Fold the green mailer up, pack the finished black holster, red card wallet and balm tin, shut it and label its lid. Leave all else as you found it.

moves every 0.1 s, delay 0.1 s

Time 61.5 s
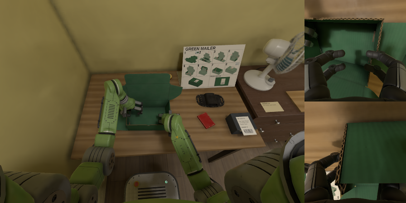C556 R526691348503584554400502501019t518482627i518516628m482511624r482482628e551641242 L473680351529596501404529498045t518530631i518470631m482469631r482530631e451631274

R502500500t500506498i500486492m500492495r500514493
R503500500i500486491m500491494r500514493 Lt500502502
R503499500t500505498
R503499500m500490493
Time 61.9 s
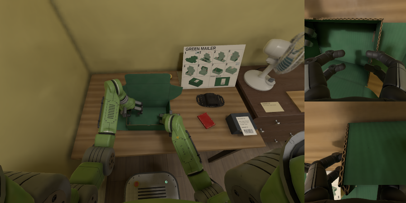C556 R527691348503584555400502501014t518484627i518514627m482511625r482485628e552641242 L474679351529596501404529498044t518530631i518470631m482469631r482530630e452631274

Rm500489493r500512494
Rt500503499m500489492
hold
Lr500505503
Rm500488491 Lt500504502
Rr500511495
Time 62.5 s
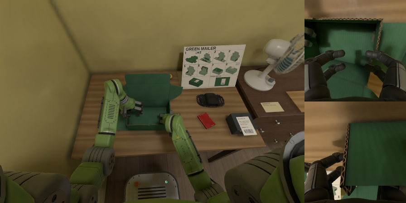C556 R528691348503584555400503501013t518485626i518514627m482512625r482485627e552641242 L474679351529596501404529498044t518530631i518470631m482469631r482530630e452631274

Rt500502500
Rm500488490
Rt500501500i500489493m500489491r500509496 L504509495t500495500i500505500m500505500r500496501
Rt500500501i500490494m500491492r500507497 L511509495r500495500
Rt500499501i500491495r500506498 L517504496t500495500i500505500m500505500r500495500
Ri500492495m500492493r500505498 L518494496t500499501i500505500m500505500r500495500
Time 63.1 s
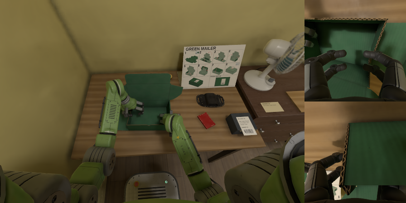C556 R528691348503584555400503501013t518484627i518513627m482511624r482485628e552641241 L477680351529596501404529498034t518523629i518474631m482473631r482526630e452631274

Ri500494496m500494495 L523482500500500500500t500500501i500505500m500505500
Ri500496497 L531472506501501505500t500499500i500505500m500505500r500495500
L539474511500501508500t500498500i500505500m500505500r500495500
Rm500495496 L545482515500501509500t500497500i500505500m500505500r500495500
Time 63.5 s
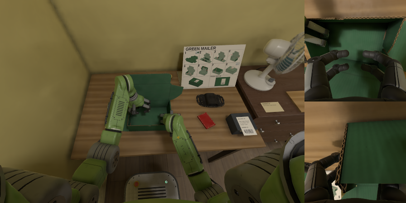C556 R528691348503584555400503501014t518483628i518512627m482510622r482484629e552641241 L488672352524597501403524498028t518523631i518479631m482478631r482521630e456629276

L549491516500501508500t500496500i500505500m500505500r500495500
L550498514500501505500t500496500i500505500m500505500r500495500
R500500499i500496498 L550503512t500496500i500505500m500505500r500495500
L551505511501500501500t500496500i500505500m500505500r500495500
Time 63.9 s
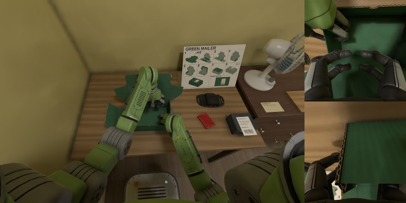C556 R528691348503584554400503501014t518482628i518512627m482510622r482484629e551641241 L508670358514599499401514499018t518519631i518485631m482484631r482515630e468622288

L545506510t500496500i500505500m500505500r500495500
L533508507t500496500i500505500m500505500r500495500
L518511503t500496500i500505500m500505500r500495500
L507513501t500496500i500505500m500505500r500495500
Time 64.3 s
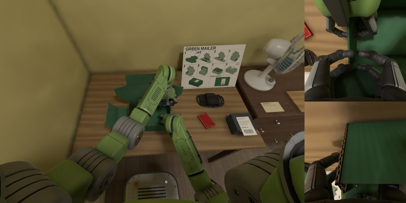C556 R528691348503584554400503501014t518482628i518512627m482510622r482484629e551641241 L525673362513599499401513499007t518514631i518491631m482490631r482510630e478615295

L500513500t500495500i500505500m500505500r500495500
Rm500495495 L497512499t500495500m500504500
L497510499t500495500
L498509499t500495499
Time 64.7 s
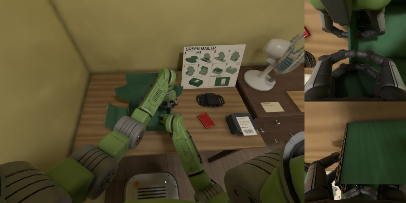C556 R528691348503584554400503501014t518482628i518512627m482510621r482484629e552641241 L526678363513599500401513499000t518508631i518495631m482494631r482506631e479616295

Rm500495497r500507497 L498511499t500498498i500504498m500505498r500495498
Rt500501500 L498515499r500495497
Rt500510498i500488496m500488494r500516494 L497518499
Rt500510499i500489497m500488495 L496522499m500503500
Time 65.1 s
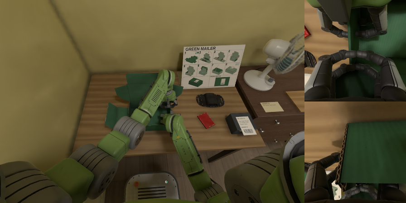C556 R528691349503584555400503501012t518482628i518511626m482509621r482484630e552641242 L526679364515599501401515500000t518508630i518496628m482495629r482507631e479616297

Ri500492499 L496525499t500498499i500502501r500495498
Rt500504499i500497500m500494498r500511495 L496528499i500501501
Rt500501500i500499500m500497500r500508497 L496528499t500498500m500502501
Rt500500499i500502500m500500501r500505497 L496527499t500498500r500496498
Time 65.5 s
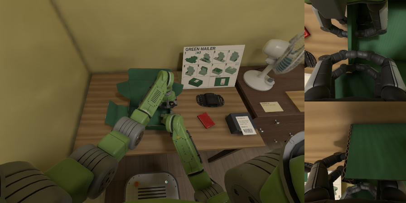C556 R529691349503584555400503501006t518486630i518508629m482508624r482486631e552641243 L527680365516599502401516500000t518509629i518497627m482495627r482507630e479617298

Rt500499500i500503501m500502503r500503498
Ri500504501m500504503 Lt500498500i500500503
Rt500499500i500502500m500505503r500501498 Lt500498500
Ri500502500m500505503
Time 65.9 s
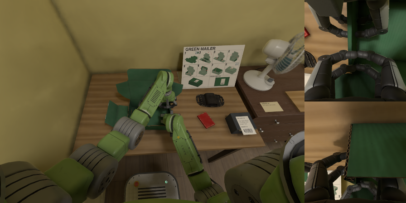C556 R528691349503583555400503501010t518485630i518511630m482510627r482486632e552641243 L526681365517599502401517500000t518510630i518498625m482495626r482508630e479617298

Rm500504502 L497525499
Rt500499500i500502501m500503502r500501499
Rm500502501r500501499 L497513499t500500501i500497504m500499503r500498499
Rt500498500i500504501m500503501r500499499 L498495499t500509502i500486506m500488505r500509501
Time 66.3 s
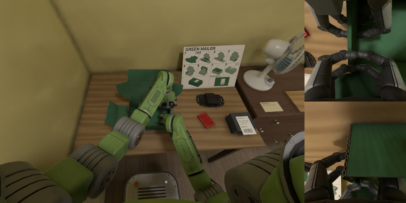C556 R528691349503583555400503501013t518484630i518513630m482515629r482484631e552641243 L526681365516599502401516500000t518510630i518497625m482495626r482508630e479617298

R500500502t500497500i500506501m500504501r500497500 L500483499t500519501i500475505m500477504r500520500
R499496500t500496500i500506500m500504501r500496500 L502479500t500521502i500474503m500475503r500523500
R499493496i500504500r500496500 L500483497t500514501
R499493495t500499500 L499487496m500492500
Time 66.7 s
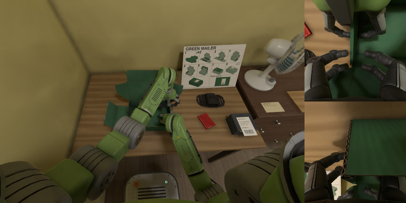C556 R528690347503584554400503501022t518481630i518519631m482519631r482482631e551641240 L526675362514599500401514499039t518529632i518474631m482474631r482526631e479616294

R499495497m500501500r500499500 L499490498t500501500r500503500
Li500499500
Lt500498498i500501500r500499500
L499500500i500501500
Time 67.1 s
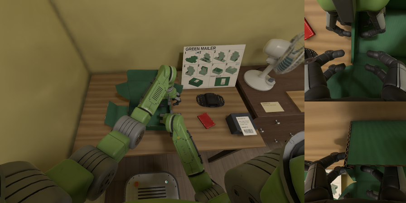C556 R528689347503584555400503501024t518480630i518520631m482520631r482480631e552641241 L526672363514599500401514499047t518532632i518469631m482469631r482531631e479615296

hold
hold
hold
R499499497
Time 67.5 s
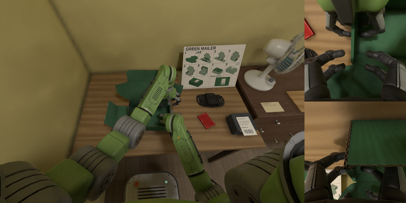C556 R528689347503584555400503501024t518480630i518520631m482520631r482480631e552641240 L526672363514599500401514499045t518530630i518470631m482469631r482530631e479615295

hold
R500500499
hold
hold
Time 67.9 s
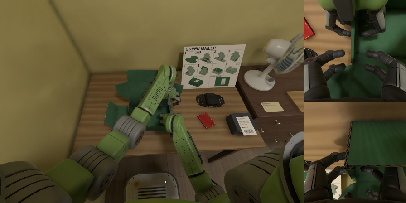C556 R528689347503584555400503501024t518480630i518520631m482520631r482480631e552641240 L526672363514599500401514499045t518530630i518470631m482469631r482530631e479615295

R499488497492501500500t500502500i500498500m500498500r500502500 L484490494500501499500
R499476494484502500500i500497499m500497499r500503499 L467481490500502498500
R497470496481501500500i500499500m500498500r500502500 L455480487500501497500
R493472498481500500500t500501499i500498499m500497499r500503499 L450484487499500497500
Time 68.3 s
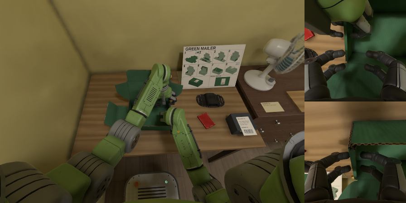C556 R528683345503591542400503502020t518482630i518518630m482518630r482482630e550640245 L517667360516599500401516501045t518530630i518470631m482469631r482530631e475618293

R485476502481499503500t500500501i500500501m500500501r500500501 L448488488499500497500
R477483505482499505500t500500501m500501500 L448491490499500497500
R471494507484499507500 L448494490499500497500
R468507508486499508500r500499500 L447496491500501497500
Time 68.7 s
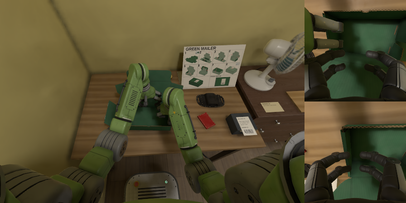C556 R521675346498598517400498501020t518482631i518518631m482518631r482482631e545636262 L496662356521598500402521501045t518530630i518470631m482469631r482530631e464622286

R474524506489499506500 L447500492500501498500
R481536504492499504500 L447502493499500498500
R488541502495500503500 L446503493499500498500
R493538502497500502500 L447504494499500497500
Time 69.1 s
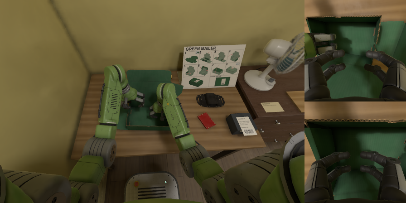C556 R511686348490600502400490500020t518482631i518518631m482518630r482482631e541635274 L474662353525597500403525501045t518530630i518470631m482469631r482530631e454624280

R498532500 L447505494500500497500
R500526499 L447505494500500498500
R500523499 L448506494500500498500
R500520499 L449508495500500497500
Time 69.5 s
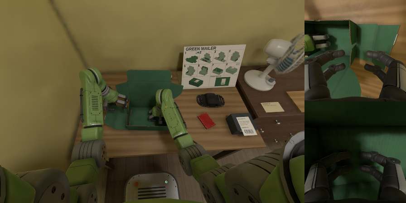C556 R509699349489599500401489501019t518483630i518518631m482518630r482482630e540636275 L451664351530595500405530501045t518530630i518470631m482469631r482530631e446624277

R501518498 L449511496500500497500
Rt500497503 L449514498499500497500
Rt500496505r500497505 L448516500499500497500e478493508
Rt500497504i500498500m500498500r500499503 L452515501500500497500e478493508
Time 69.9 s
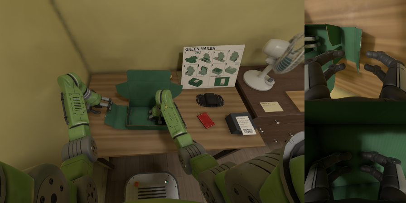C556 R509700351490599501401490501017t518484627i518518630m482518630r482484627e540637278 L429669351535594499406535501045t518530630i518470631m482469631r482530631e437623281

Rt500500502i500495498m500495498r500502501 L470510501e486496505
Ri500494498m500494498r500503501
Rt500500503
Ri500498501 L502499501
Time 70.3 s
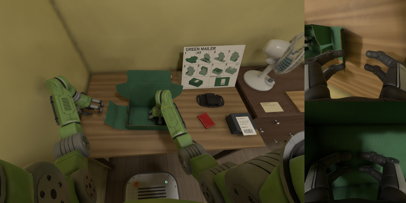C556 R510701351491600501400491501012t518485625i518513628m482514628r482486626e540637278 L419673350538593500407538501045t518530630i518470631m482469631r482530631e431621283

Rt500499504i500502501m500501501r500499503 L500502502499500501500
Ri500503502m500502502r500498504 L496518504498500504500
Rt500497505i500504502m500503502 L493535506497500507500
Rr500497504 L499541505496500503500
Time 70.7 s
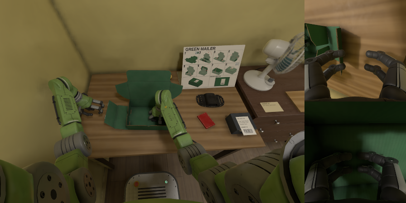C556 R509701351491600501400491501010t518486625i518513628m482513628r482486626e540637278 L417678351534594498406534501045t518530630i518470631m482469631r482530631e430621284

Rm500504502 L508538503496499497500
Ri500504502 L518525501497499494500
L525511500498499494500
L527501500498500494500
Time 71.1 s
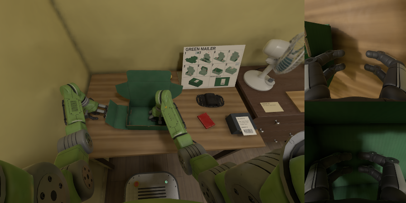C556 R510701351491600501400491501012t518486625i518514628m482514628r482486626e540637277 L422690352538592493407538498045t518530630i518470631m482469631r482530631e430624287

Rr500497504 L526496500497500494500m500501500
Rm500503502 L524489501496499494500
L523485501495499494500
L523484500495499495500
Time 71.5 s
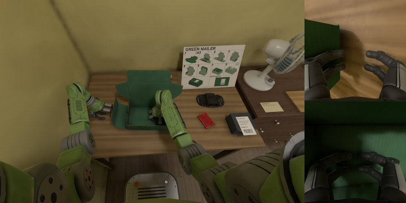C556 R509701351490600501400490501013t518486625i518514628m482514628r482486626e540637278 L433687351546588489411546495044t518530630i518470631m482470631r482530631e433624287

L524485500494500495500
L526488500494499495500m500499500
L527490500494499495500
L527493499494499495500
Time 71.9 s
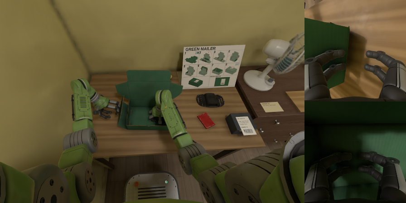C556 R509701351490600501400490501013t518486625i518514628m482514628r482486626e540637278 L444681350552584483414551490044t518530630i518470631m482470631r482530631e435623289

Ri500503502 L528495500495500496500
L528497500496500497500m500498500
L529499501496500498500
L528501503
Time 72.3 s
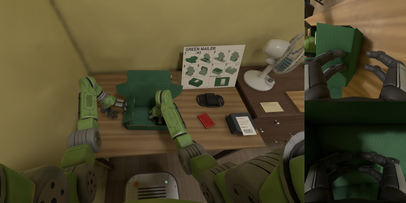C556 R509701351490600501400490501013t518486626i518514628m482514628r482486626e540637278 L456678350556580478417555486044t518530630i518470631m482471630r482530631e439623290

L527502505
L524503506501500502500m500497502
L521506505502501504500
L513508503506502508500m500498502
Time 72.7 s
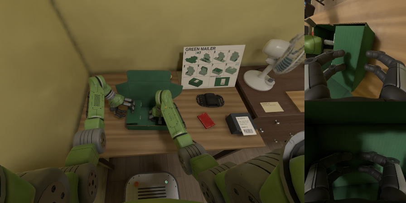C556 R509701351490600501400490501013t518486626i518515628m482514628r482486626e540637278 L466679351555580477416553487044t518530630i518470631m482469630r482530631e443624290

L506509500509502513500m500499502
L503510497510502515500
L503510497511502515500
L503510497511502515500t500499501m500501501
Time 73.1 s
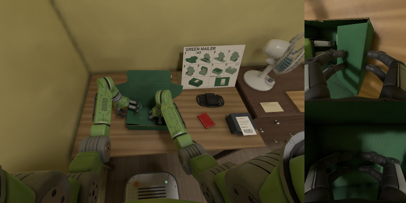C556 R509701351490600501400490501013t518486626i518515628m482514628r482486626e540637278 L469682351538591487408538495046t518531630i518470631m482467631r482531631e448628284

L502510497511501515500m500502500
L501510497511500515500t500500501i500501500r500499500
L501511498511500516500t500498500i500505499m500505499r500495499
L501512498512499515500t500497499i500506498m500506498r500493498
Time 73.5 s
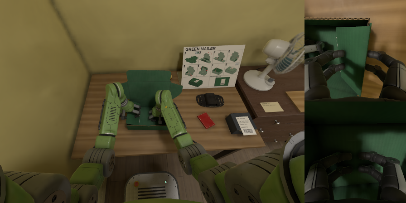C556 R509701351490600501400490501013t518486626i518515628m482514628r482486626e540637278 L468686350517598503401517501046t518532631i518470630m482468632r482531631e452632274

L500513498513499513500
L500512497515499509500t500497499
L501510497517499506500t500499500i500499501m500499500r500496500
L501507498518499503500i500498502m500498501r500498500
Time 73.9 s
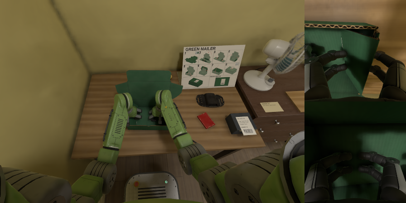C556 R509701351490600501400490501013t518486626i518515628m482514628r482486626e540637278 L468690350501597523400500501039t518530630i518475628m482474630r482529629e453636263

L500505498518499502500t500501500i500497502m500497501r500499500
L500505498519499502500m500497501r500499500
L500504498518499501500r500499500
L500503499512500500500
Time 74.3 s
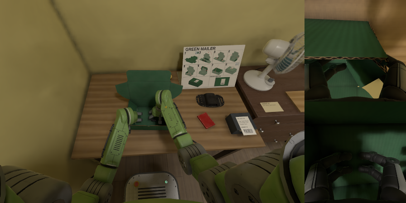C556 R509701351490600501400490501013t518486626i518515628m482514628r482486626e540637278 L468691350497588548400497499043t518531630i518472630m482471631r482530630e451640248

L500502500505500500500t500499500r500497499
Li500501500m500501500
Lr500496499
Lt500497499i500504499m500503499r500494498
L498501501t500492498i500512496m500511496r500486495
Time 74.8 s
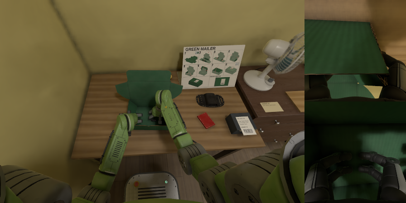C556 R509701351490600501400490501013t518486626i518515628m482514629r482486626e540637278 L468691350497584554400497499044t518531630i518471630m482471631r482530631e449640242

L497501501t500489497i500516494m500515494r500482493
L497501501t500487496i500517494m500515493r500480492
L498501501t500488496i500514495m500511495r500481492
L499500501t500490496i500514495m500507498r500482492
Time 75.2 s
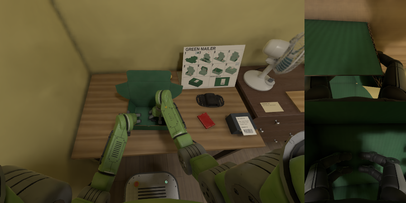C556 R510701351490600501400490501013t518486626i518515628m482514629r482486626e540637278 L467691350497584554400497499029t518524629i518479628m482484626r482523629e449640242

R500511496 L500500500t500491496i500514494
R500492496 L499500501i500514493m500504499r500485492
R499469497 L499499501m500505498r500485492
R496449501t500498502r500498502 L498499500t500494498i500513494m500507497
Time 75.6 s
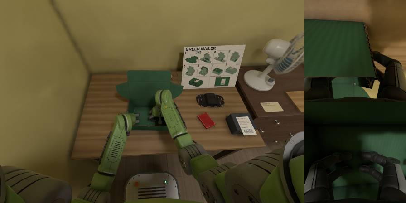C556 R510699349490600500400490501016t518484629i518516630m482516630r482484628e540637276 L466691349498584554400498499019t518518627i518483628m482488624r482517628e449640240

R492443500500500502500i500501501m500501501 L497499498m500508496r500487493
R487444500500501503500 L496499497t500495498i500513493m500509495
R484449502500501503500m500501500 L497499499t500495498i500513493m500510494r500487493
R488468503 L498500500
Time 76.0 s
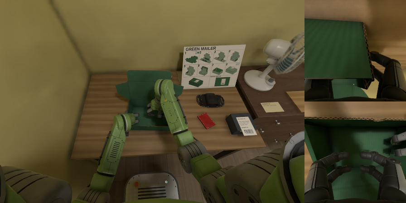C556 R506677350487599501401487501019t518482631i518518630m482517631r482483630e539633278 L464691349497584554400498499016t518517627i518485628m482488625r482516627e449640239

Rr500499500 Lm500510494r500487493
R500499500 Lm500510494
hold
Lm500510494
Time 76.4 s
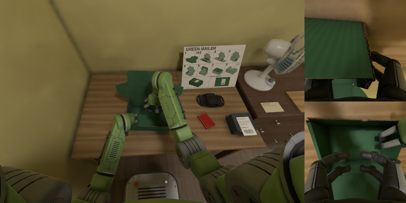C556 R503669350486599500401486502020t518482631i518518631m482518631r482482630e537630281 L464691349497584554400497499014t518516627i518487628m482489624r482515627e449640239

Li500510494
Lm500510493
hold
hold
Lr500488494
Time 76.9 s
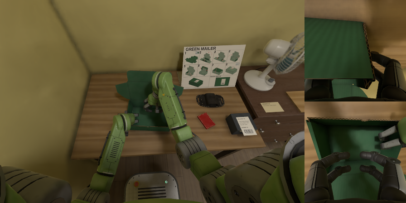C556 R503669350486599500401486502020t518482631i518518631m482518630r482482630e537630281 L464691349497584554400497499013t518516627i518487628m482489624r482515627e449640239

R501500499
L501500500m500511492
R501500500
R501500500
Li500510495
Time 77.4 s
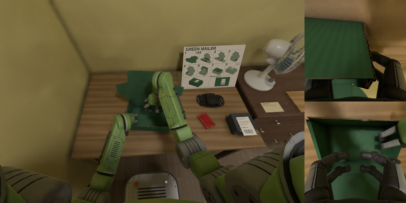C556 R503670351486599500401486502020t518482631i518518631m482518630r482482630e537630281 L464691349497584554400497499013t518516627i518487628m482489623r482515627e449640240

Lt500496499m500511491
Lt500499500i500505497m500507494r500492496
Lt500501501i500502499m500504496r500495498
L501499499t500502501i500499500m500502497r500498499
L502499499t500502502i500498501m500502498r500499500
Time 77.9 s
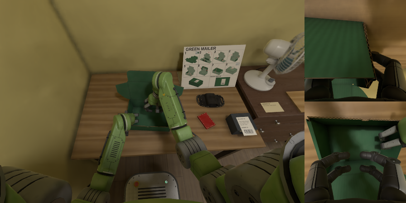C556 R503670351486599500401486502020t518482631i518518631m482518630r482482630e537630281 L464691349497584554400497499015t518517628i518487628m482489623r482515628e449640240

Lt500502501i500498501m500501499r500499500
Lt500493500i500507500m500508498r500490498
Li500508499
Lt500492498i500511495m500504503r500488495
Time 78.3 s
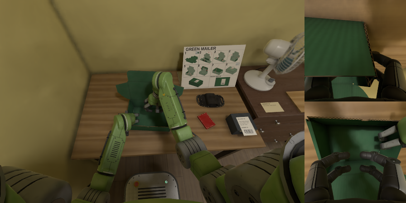C556 R503670351486599500401486502020t518482631i518518631m482518630r482482630e537630281 L465691349497584554400497499015t518517629i518486629m482489623r482515629e449640240

Lt500495498i500508495m500502502r500491496
Lt500498499i500505497m500500503r500495498
Lt501500500i500503498m500499502r500497499
Lt500497498i500508495m500505498r500492496
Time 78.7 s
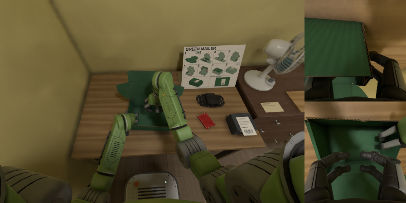C556 R503670351486599500401486502020t518482631i518518631m482518630r482482630e537630281 L465691349497584554400497499012t518515629i518487630m482488627r482514629e449640240

Lt500491495i500516490m500513492r500485491
Lt500487492i500521485m500518487r500480486
Lt500489493i500519486r500481488
L499499499t500491495i500518487r500482489
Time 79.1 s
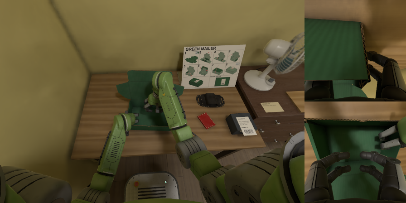C556 R503670351486599500401486502020t518482631i518518631m482518630r482482630e537630281 L465691349497584554400497499007t518512628i518490629m482489626r482512628e449640240

Lm500517487
Lr500483490
L499499500
Lt500492496m500518486
hold
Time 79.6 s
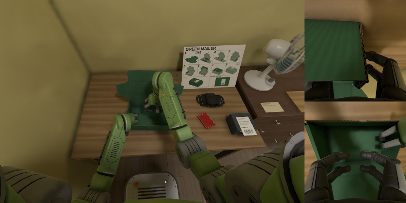C556 R503670351486599500401486502020t518482631i518518631m482518630r482482630e537630281 L464691349497584554400497499006t518512627i518490629m482489626r482511628e449640240

hold
hold
Lm500518485r500483491
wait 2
R479498506500500501500t500505500i500495500m500495500r500505500 Lt500496498i500509494m500510492r500491496
R458497513 Lt500500499i500501500m500501500r500499500
R449497517t500505500i500495500m500495500 Lt500501500i500499500m500500501r500499500
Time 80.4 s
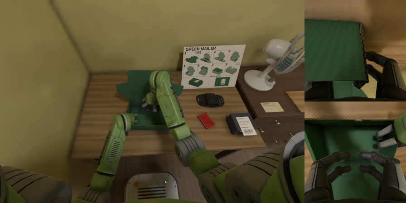C556 R497669353485599500401485502015t518484631i518516631m482516631r482484630e536629283 L464691349497584554400497499007t518512628i518490629m482489627r482512628e449640240

R449501517t500503500i500495500m500495500r500505500 Li500501500m500501500r500499500
R448504516t500503500i500495500m500495500r500505500 Li500501499m500501499r500499499
R450505514t500503500i500495500m500495500r500505500 Li500502499m500501499
R461507511501500500500t500504500i500495500m500495500r500505500 Lt500498499
